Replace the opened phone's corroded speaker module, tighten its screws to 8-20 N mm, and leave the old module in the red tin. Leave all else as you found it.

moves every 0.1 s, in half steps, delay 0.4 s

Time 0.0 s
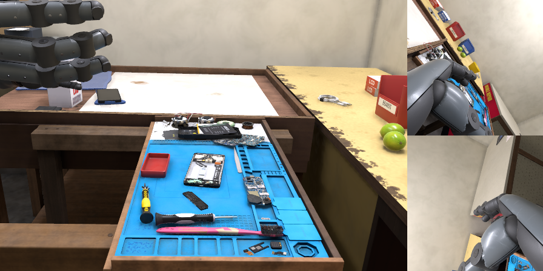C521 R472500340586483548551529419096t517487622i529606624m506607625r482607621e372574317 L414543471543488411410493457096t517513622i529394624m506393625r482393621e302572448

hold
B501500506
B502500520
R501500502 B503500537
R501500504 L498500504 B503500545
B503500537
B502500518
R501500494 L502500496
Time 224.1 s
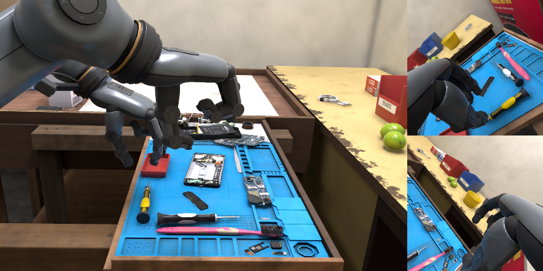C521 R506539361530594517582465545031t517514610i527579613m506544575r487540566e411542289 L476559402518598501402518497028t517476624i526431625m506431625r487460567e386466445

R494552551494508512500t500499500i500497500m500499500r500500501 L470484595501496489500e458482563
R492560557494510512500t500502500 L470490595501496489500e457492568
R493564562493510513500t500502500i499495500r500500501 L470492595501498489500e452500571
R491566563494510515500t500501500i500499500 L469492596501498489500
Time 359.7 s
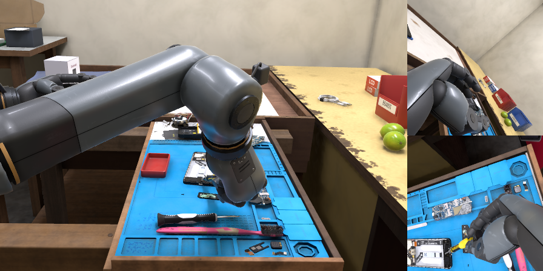C521 R513569388469552580561575475003t516536623i524557624m506554624r486542557e429535317 L447544435600501495495505400043t517483624i526424625m506424625r487460567e388468440

hold
hold
hold
R500498500
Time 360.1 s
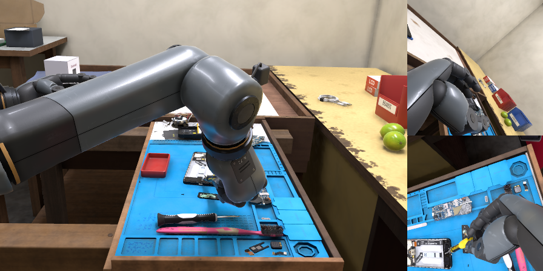C521 R513569388469552580561575475003t516536623i524557624m506554624r486542557e429535318 L447544435600501495495505400043t517483624i526424625m506424625r487460567e388468440

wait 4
R501500502
R500502500
R500502500
hold
hold
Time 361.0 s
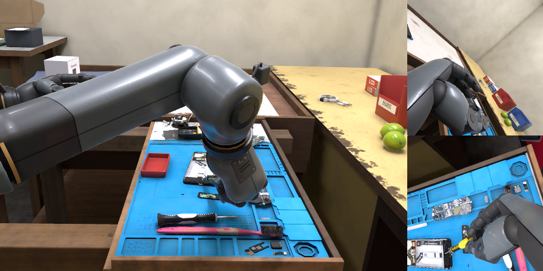C521 R513569388469552580561575475003t516536623i524557624m506554624r486542557e429535318 L447544435600501495495505400043t517483624i526424625m506424625r487460567e388468440

hold
hold
R499500498
hold
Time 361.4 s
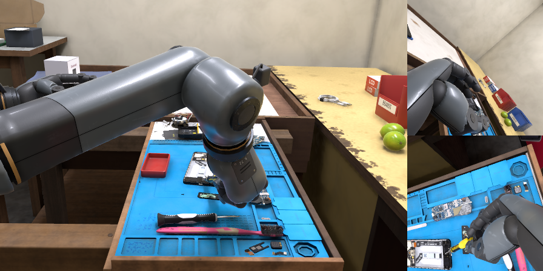C521 R513569388469552580561575475003t516536623i524557624m506554624r486542557e429535318 L447544435600501495495505400043t517483624i526424625m506424625r487460567e388468440

R499502498
hold
hold
Rt503514495m500492496
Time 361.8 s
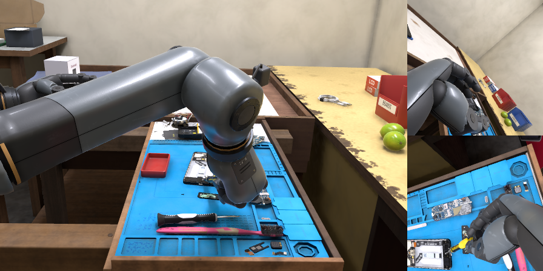C521 R513569388469552580561575475003t516536623i524557624m506554624r486542557e429535318 L447544435600501495495505400043t517483624i526424625m506424625r487460567e388468440

hold
hold
R502498499
R503498498
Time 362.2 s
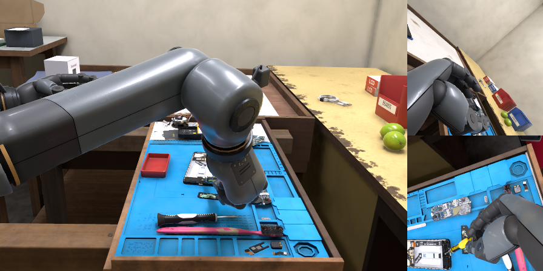C521 R513570388469552580561575475003t516536623i524557624m506554624r486542557e429535318 L447544435600501495495505400043t517483624i526424625m506424625r487460567e388468440

R504498499
R506500501t502516495i499491497
R508498501
R508496501
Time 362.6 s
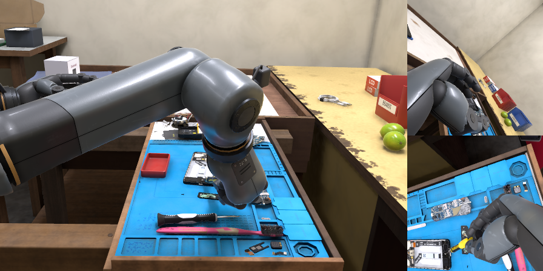C521 R514569388469552580561575475003t517535623i524557624m506554624r486542557e429535318 L447544435600501495495505400043t517483624i526424625m506424625r487460567e388468440

R508494501
R507490499
R507486499
R506488498
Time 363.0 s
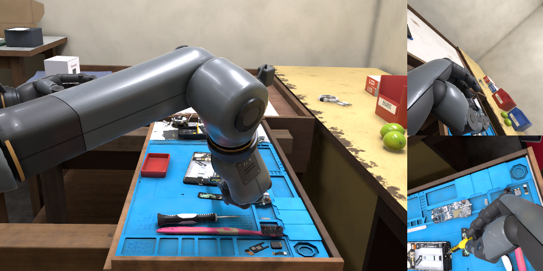C521 R515569388469552580561575475003t517536623i524557625m506554624r486542557e430534319 L447544435600501495495505400043t517483624i526424625m506424625r487460567e388468440

R503492500
hold
hold
hold
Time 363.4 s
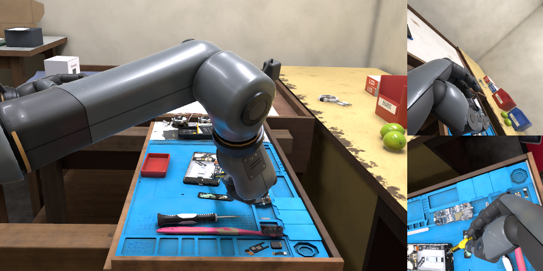C521 R517567387469552580561575475003t517536623i524557625m506554624r486542557e431532321 L447544435600501495495505400043t517483624i526424625m506424625r487460567e388468440

R496484508486502496500
R492468516473502491500
R490460523467500488500t502517494i499489496m500491496
R487466526467500488500
R487468528467500488500
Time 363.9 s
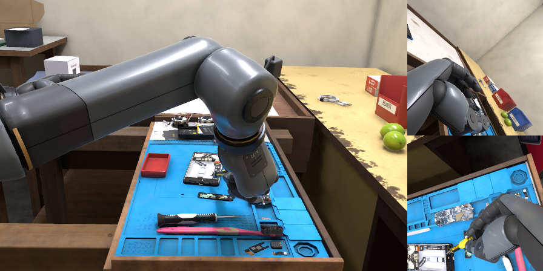C521 R517566387470553579561575474003t517536623i524557625m506554624r486542557e432531321 L447544435600501495495505400043t517483624i526424625m506424625r487460567e388468440

R487470528466500489500
R486472531466500489500
R483474534467500488500
R483478534467500488500
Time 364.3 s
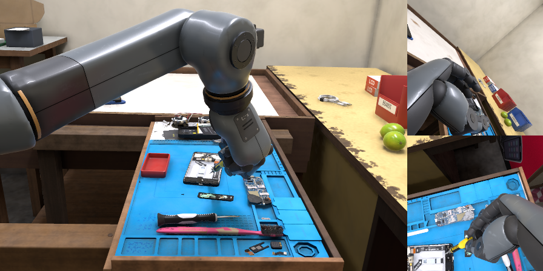C521 R515559392476573564567561457003t517536623i524557625m506554625r486542557e434527324 L447544435600501495495505400043t517483624i526424625m506424625r487460567e388468440

R482480535467500488500e508472542
R482484535467500488500
R479486537469500489500
R480488539467502488500
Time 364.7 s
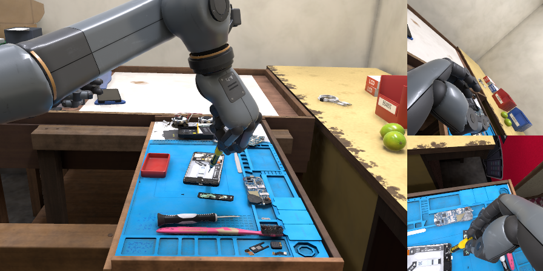C521 R512554398483588544572542444003t517536623i524557625m506554625r486542557e436522332 L447544435600501495495505400043t517483624i526424625m506424625r487460567e388468440

R480492539467500488500
R477496539467500488500
R477496536470492488500
R487498523481454492500
